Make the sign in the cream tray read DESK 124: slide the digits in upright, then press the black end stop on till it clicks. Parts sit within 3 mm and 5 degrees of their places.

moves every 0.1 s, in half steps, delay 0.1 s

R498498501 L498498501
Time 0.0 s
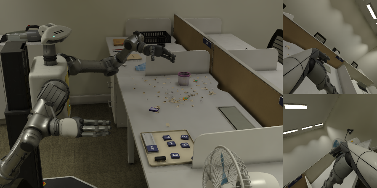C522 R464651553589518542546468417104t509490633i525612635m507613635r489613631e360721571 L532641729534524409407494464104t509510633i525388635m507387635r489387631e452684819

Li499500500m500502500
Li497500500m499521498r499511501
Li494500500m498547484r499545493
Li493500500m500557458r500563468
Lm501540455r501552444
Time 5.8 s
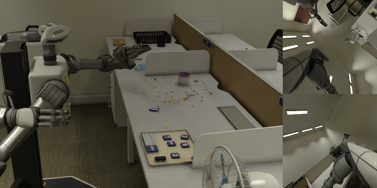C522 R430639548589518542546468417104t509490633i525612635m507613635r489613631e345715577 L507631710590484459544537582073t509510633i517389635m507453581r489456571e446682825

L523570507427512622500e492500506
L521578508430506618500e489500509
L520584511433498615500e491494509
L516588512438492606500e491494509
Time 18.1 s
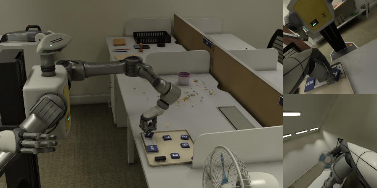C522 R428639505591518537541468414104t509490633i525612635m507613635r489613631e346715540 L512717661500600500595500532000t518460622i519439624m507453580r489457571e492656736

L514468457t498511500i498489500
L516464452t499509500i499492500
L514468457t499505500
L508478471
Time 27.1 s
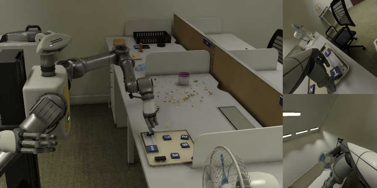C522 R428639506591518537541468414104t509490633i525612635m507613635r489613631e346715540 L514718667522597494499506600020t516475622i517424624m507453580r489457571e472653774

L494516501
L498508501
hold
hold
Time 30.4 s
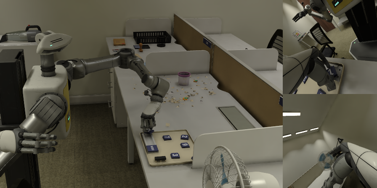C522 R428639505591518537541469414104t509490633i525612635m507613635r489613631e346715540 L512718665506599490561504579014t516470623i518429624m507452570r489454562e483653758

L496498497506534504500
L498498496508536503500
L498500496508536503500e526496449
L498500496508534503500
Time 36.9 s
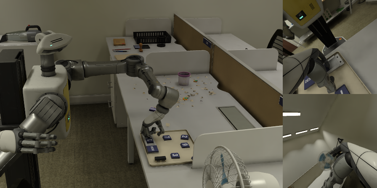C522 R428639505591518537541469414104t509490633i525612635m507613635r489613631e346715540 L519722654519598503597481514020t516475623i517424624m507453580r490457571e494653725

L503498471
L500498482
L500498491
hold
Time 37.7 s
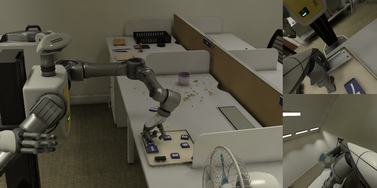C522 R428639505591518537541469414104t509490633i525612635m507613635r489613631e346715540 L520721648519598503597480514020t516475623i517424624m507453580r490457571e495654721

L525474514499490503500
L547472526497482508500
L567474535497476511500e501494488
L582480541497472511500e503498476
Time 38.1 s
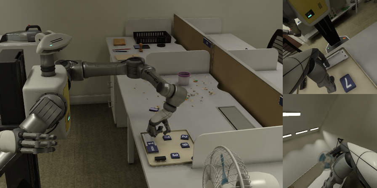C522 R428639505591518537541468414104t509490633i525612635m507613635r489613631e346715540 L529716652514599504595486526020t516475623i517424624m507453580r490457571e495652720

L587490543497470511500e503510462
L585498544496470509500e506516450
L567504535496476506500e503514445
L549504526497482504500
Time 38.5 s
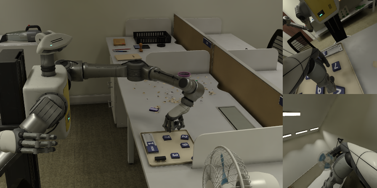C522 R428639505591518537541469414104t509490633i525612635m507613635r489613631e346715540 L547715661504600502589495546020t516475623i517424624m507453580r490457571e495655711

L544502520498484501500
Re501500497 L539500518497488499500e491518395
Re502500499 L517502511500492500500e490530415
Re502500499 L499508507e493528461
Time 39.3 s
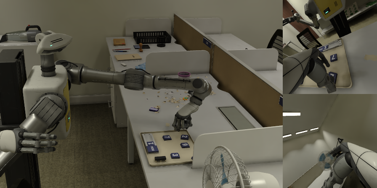C522 R428639505591518537541468414104t509490633i525612635m507613635r489613631e346715540 L554716664502600501584498554020t516475623i517424624m507453580r490457571e494660693

hold
hold
L496496502498486501500e507528557
L494496501497468504500e508544604
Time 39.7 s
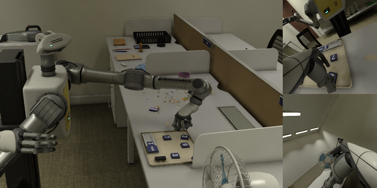C522 R428639505591518537541469414104t509490633i525612635m507613635r489613631e346715540 L555716664502600501582498558020t516475623i517424624m507453580r490457571e494662697

L494500505497448504500e500540628
L495500503498430501500e490544635
L494500501498412501500
L495500503496396500500
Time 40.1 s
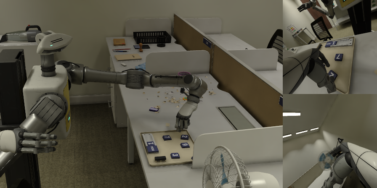C522 R428639505591518537541468414104t509490633i525612635m507613635r489613631e346715540 L554716664500600503545498589020t516475623i517424624m507453580r490457571e493672725

L495498503495390498500e456564621
L495498503496390497500
L496498500496390497500
L497500499496388497500
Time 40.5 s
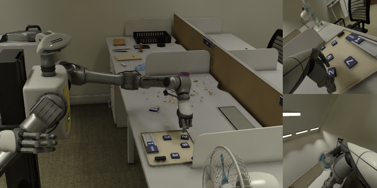C522 R428639505591518537541468414104t509490633i525612635m507613635r489613631e346715540 L554716665499600502466498594020t516475623i517424624m507453580r490457571e485682746

L497500499496390497500
L497498499496392497500e490544489
L497498499498404496500
L500498500501420497500
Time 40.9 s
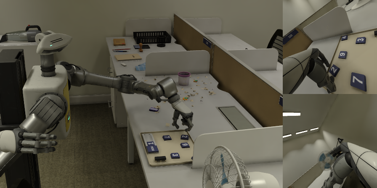C522 R428639505591518537541469414104t509490633i525612635m507613635r489613631e346715540 L554716664499600500410499543020t516475623i517424624m507453580r490457571e483690746

L506500504501448497500
L513502507501474497500
L516502510502486499500
L515502508500488500500
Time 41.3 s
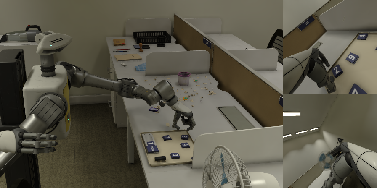C522 R428639506591518537541468414104t509490633i525612635m507613635r489613631e346715540 L556717666500600500402500518020t516475623i517424624m507453580r490457571e484692741

L509500504500492500500
hold
hold
hold
L495506491
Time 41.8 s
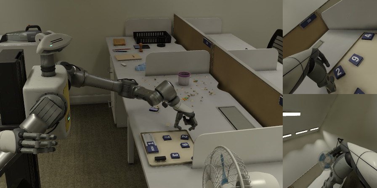C522 R428639505591518537541469414104t509490633i525612635m507613635r489613631e346715540 L558717666500600500401500514020t516475623i517424624m507453580r490457571e484691740

L494516479
L493522477501502497500
L493522481
L495520489
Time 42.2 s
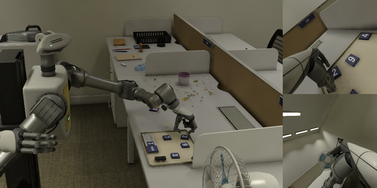C522 R428639505591518537541469414104t509490633i525612635m507613635r489613631e346715540 L557721662501600501401501515020t516475623i517424624m507453580r490457571e484694738

L496516497
L496508502
L496502502
L494500501
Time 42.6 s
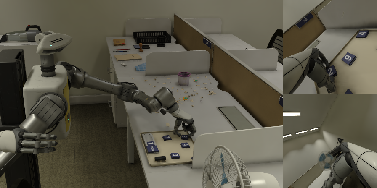C522 R428639505591518537541468414104t509490633i525612635m507613635r489613631e346715540 L556724661501600500401501515020t516475623i517424624m507453580r490457571e483696737

L492500502t500497499i500502500
Lt501494499i500501500
L496498502i500501500
Lt501496500i500499500
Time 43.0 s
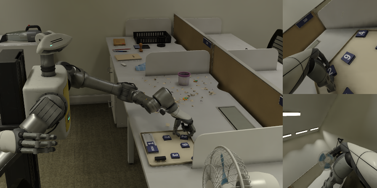C522 R428639505591518537541468414104t509490633i525612635m507613635r489613631e346715540 L556724661501600500401501515016t516471622i517425624m507453580r490457571e483696738

Lt501496500
Lt501496500
Lt501496500
Lt499500500i500501500
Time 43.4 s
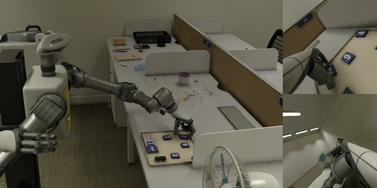C522 R428639505591518537541469414104t509490633i525612635m507613635r489613631e346715540 L555724661501600500401501515012t517466622i517423624m507453580r490457571e483696738

Lt500498499i501505499m500500499r500500499
Lt500497499i501506499m500500496r500500497
Lt500495499
Lm500500497r500500497
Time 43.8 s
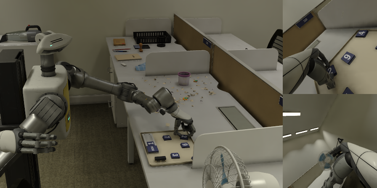C522 R428639505591518537541469414104t509490633i525612635m507613635r489613631e346715540 L556724661501600500401501515012t517467622i517425624m507453576r490456568e483696738

Lm500500497r500500497
Lm500500497r500500497
Lm500500497r500500497
Lm500500497r500499497
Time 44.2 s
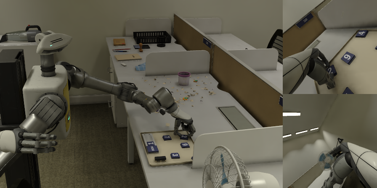C522 R428639505591518537541469414104t509490633i525612635m507613635r489613631e346715540 L555724661501600500401501515012t517466622i517424624m507452573r490456565e483696738

L498494501
L496488502
L491474500500502500500m500499499r499499499
L480464501498506501500
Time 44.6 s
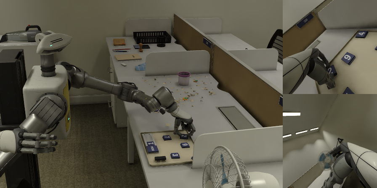C522 R428639505591518537541469414104t509490633i525612635m507613635r489613631e346715540 L555722661501600500401501516012t517466622i517424624m507452571r489455563e483695738

L453464501498516501500e495486530
L425470502498526501500e485494546
L407478503496532502500e476504550
L402484501496534502500e474508549
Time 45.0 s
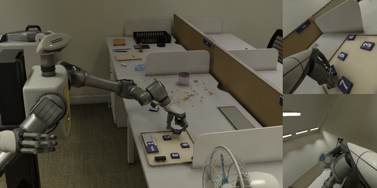C522 R428639505591518537541468414104t509490633i525612635m507613635r489613631e346715540 L541715661501600499405501532012t517466622i517424624m507452570r489455562e481694747

L398496498499534503500
L398506498501536502500
L402514501501534502500
L411516501499530503500
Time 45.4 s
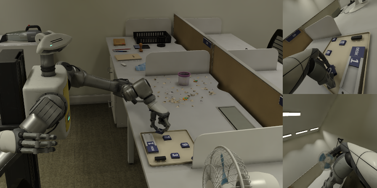C522 R428639505591518537541469414104t509490633i525612635m507613635r489613631e346715540 L520716661501600499416501554012t517466622i517424624m507452570r489455562e474697756

L435510500502522504500
L464504500504518503500
L484502499501534502500
L494500501498558501500
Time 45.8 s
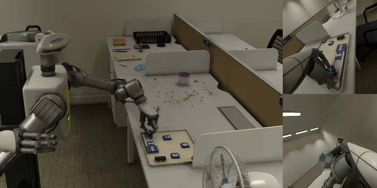C522 R428639505591518537541469414104t509490633i525612635m507613635r489613631e346715540 L511718661500600500428500570012t517466622i517424624m507452570r489455562e472697760

L499498503500578500500
L499498503500590500500
L501496502498596501500
L501496502496596502500e527464482
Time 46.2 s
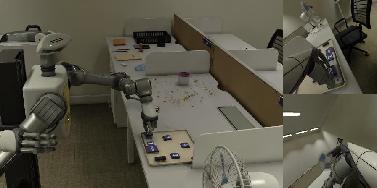C522 R428639505591518537541468414104t509490633i525612635m507613635r489613631e346715540 L511718661501600501484499599012t517466622i517424624m507452570r489455562e474687764

L501496502496596502500
L498498501499596503500
L497496499501596502500
L497496499500598500500
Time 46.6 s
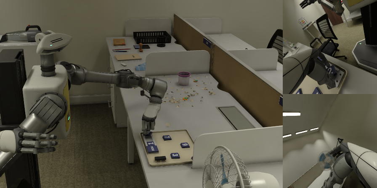C522 R428639505591518537541468414104t509490633i525612635m507613635r489613631e346715540 L511718662500600500552500585012t517466622i517424624m507452570r489455562e482682754

L500498500500598500500
L500498500501596502500e541466418
L498498501501586502500e538436433
L498498501503572501500e534420442
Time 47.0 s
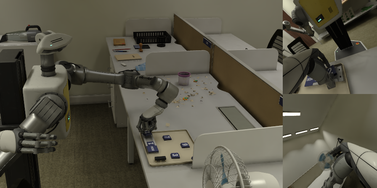C522 R428639505591518537541469414104t509490633i525612635m507613635r489613631e346715540 L511718661500600499595501533012t517466622i517424624m507452570r489455562e490674738

L498500501508542503500e521438458
L498500501511514503500
L499500503e507482483
Le502490495
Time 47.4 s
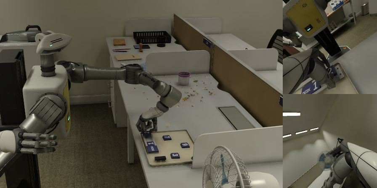C522 R428639505591518537541469414104t509490633i525612635m507613635r489613631e346715540 L511718662498600504599501514012t517466622i517424624m507452570r489455562e493665732

L498498501502500499500
hold
L498500501
L499500512504498500500
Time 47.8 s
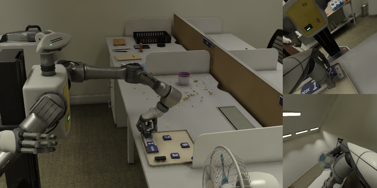C522 R428639505591518537541468414104t509490633i525612635m507613635r489613631e346715540 L511718661498600505599501514012t517466622i517424624m507452570r489455562e493665732

L498502523507498501500e502480504
L498502530510498502500e500468509
L496502531513498503500e499474507
L496502531513498503500e500480504
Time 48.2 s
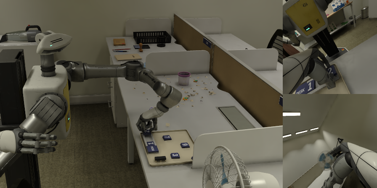C522 R428639505591518537541468414104t509490633i525612635m507613635r489613631e346714540 L511719667497599512599501516012t517466622i517424624m507452570r489455562e493660733

L498504526513500503500e501482502
L497506513513500503500e504484487
L499510498512500501500e507486474
L500514496e505496479
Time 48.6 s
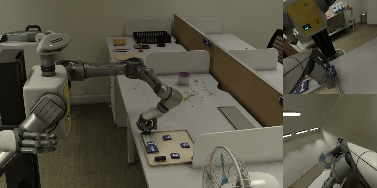C522 R428639505591518537541468414104t509490633i525612635m507613635r489613631e346715540 L510721671496598521599501516012t517466622i517424624m507452570r489455562e493657731

L498508496500500500500
L498504496493500499500
L501504493490500498500
L501504488490500498500
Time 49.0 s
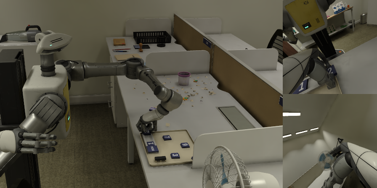C522 R428639506591518537541468414104t509490633i525612635m507613635r489613631e346715540 L511722669496598518599501516012t517467623i518425624m507452570r489455562e493657731

L502504486492500497500t501496499i500504499
L500502491495500498500t500499500i500501500
L498502496t500501500i500499500
hold
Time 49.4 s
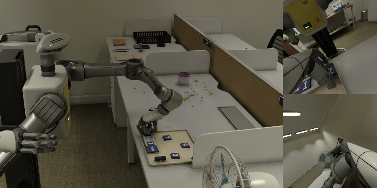C522 R428639505591518537541469414104t509490633i525612635m507613635r489613631e346715540 L511722667496599514599501516013t517467623i518425623m507452570r489455562e493658731

Lt500501500i500498500
Lt500501500
Lt499504500i499496500
hold
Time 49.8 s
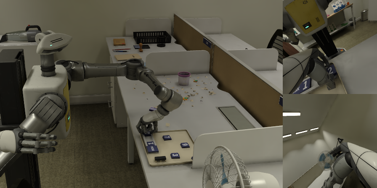C522 R428639505591518537541468414104t509490633i525612635m507613635r489613631e346715540 L511723667496599514599501516016t516469623i518422623m507452570r489455562e493659731

Li500499500m500500502r500500501
Lt499504500i500501500m500501505r500501505
L499498503497500499500i500502500m500500506r500501506
L496494506493500495500i500503500m500500506r500501506
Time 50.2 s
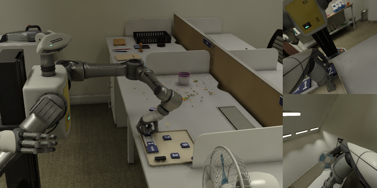C522 R428639505591518537541469414104t509490633i525612635m507613635r489613631e346715540 L511723667497599513599501516021t516474623i517421623m507452575r489456566e493659731

L492490511487502491500i500503500m500501505r501501504
L490488512483502489500
L492490515485502488500r500500502
L502492526492502484500
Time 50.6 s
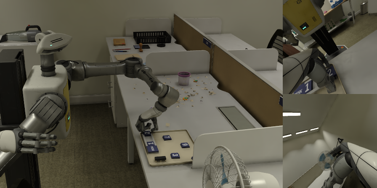C522 R428639506591518537541468414104t509490633i525612635m507613635r489613631e346715540 L510721669505600503599495515020t516475623i517424623m507453580r489457571e491658740

L514494536497502481500
L519500533502500481500
L518504522503500483500e496484513
L513506509503500489500e501494502
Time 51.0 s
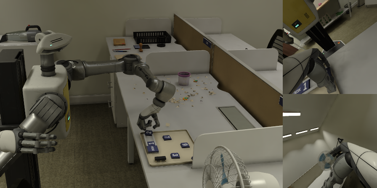C522 R428639506591518537541468414104t509490633i525612635m507613635r489613631e346715540 L515721675518598503597482514020t516475623i517424623m507453580r489456571e488656747

L507504496e504502491
L503504487499500498500e507504487
L502502477e508500480
L503500467i500499501
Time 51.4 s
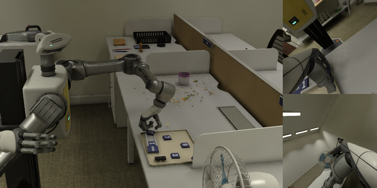C522 R428639505591518537541469414104t509490633i525612635m507613635r489613631e346715540 L516722672520598503597480514019t516475623i517425623m507453580r489456571e489656744

L507500461
L506500463
L503500471i499499501
L500498487
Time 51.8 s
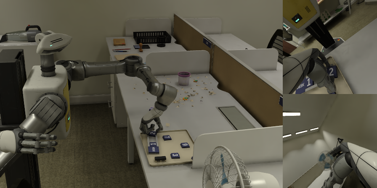C522 R428639505591518537541469414104t509490633i525612635m507613635r489613631e346715540 L517722664520598503597480514020t515475623i518425623m507453580r489456571e492656737

L500500496
hold
hold
L497496504
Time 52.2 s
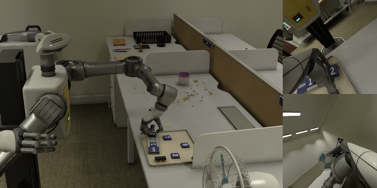C522 R428639505591518537541468414104t509490633i525612635m507613635r489613631e346715540 L517722664520598503597480514020t515475623i517424624m507453580r489456571e492656737

L495490507500502500500
L496484509500516500500
L500482513500528500500
L507490528500520500500i500501499
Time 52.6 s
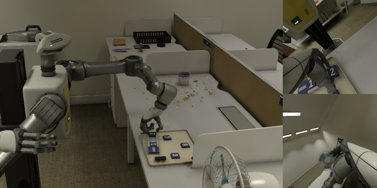C522 R428639505591518537541468414104t509490633i525612635m507613635r489613631e346715540 L517719665520598501598480504020t515475623i517424624m507453580r489456571e492655737

L516496541m500500501
L522502538
L521506523
L513510509e504502494
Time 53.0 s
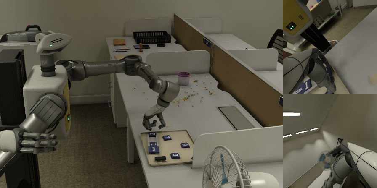C522 R428639506591518537541468414104t509490633i525612635m507613635r489613631e346715540 L522720672520598500598480501019t515475623i517425623m507453580r489456571e491656740

L505512502e504502494
L499508498e502502495
L498506496
L500502487
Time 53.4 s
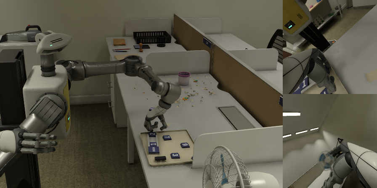C522 R428639505591518537541468414104t509490633i525612635m507613635r489613631e346715540 L523722671520598500598480501019t515475623i517425623m507453580r489456571e491656739

L501500479
L500498478
L499498480
L502498477
